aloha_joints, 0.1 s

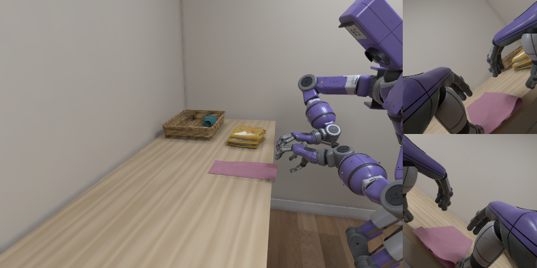R joints 120 32 -146 136 -32 -91 127, 446 -55 877, 63 23 -74, 70 26 67, 58, tips 15 10 125, 21 83 126, 4 83 126, -13 83 122. L joints 49 50 -65 137 -36 -56 76, 444 56 877, 63 -23 -75, -70 26 -67, 58, tips 15 -10 124, 21 -83 125, 4 -83 125, -13 -84 122. Torso joints 394. Base. Camera 477 1116 1333, 28 -91 -30, -96 -29 -3
[0.847, 0.869, -1.137, 2.386, -0.620, -0.983, 1.323, 0.61, 0.015, -0.010, 0.124, 0.021, -0.083, 0.125, 0.004, -0.083, 0.125, -0.013, -0.084, 0.122, 2.101, 0.558, -2.551, 2.380, -0.552, -1.587, 2.208, 0.60, 0.015, 0.010, 0.125, 0.021, 0.083, 0.126, 0.004, 0.083, 0.126, -0.013, 0.083, 0.122, 0.394, 0.000, 0.000, 0.000]

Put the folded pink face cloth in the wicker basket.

[0.833, 0.864, -1.136, 2.371, -0.647, -0.968, 1.342, 0.61, 0.015, -0.010, 0.124, 0.021, -0.083, 0.125, 0.004, -0.083, 0.125, -0.013, -0.084, 0.122, 2.082, 0.553, -2.550, 2.364, -0.568, -1.592, 2.214, 0.61, 0.015, 0.010, 0.125, 0.021, 0.083, 0.126, 0.004, 0.083, 0.126, -0.013, 0.083, 0.122, 0.394, 0.000, 0.000, 0.000]
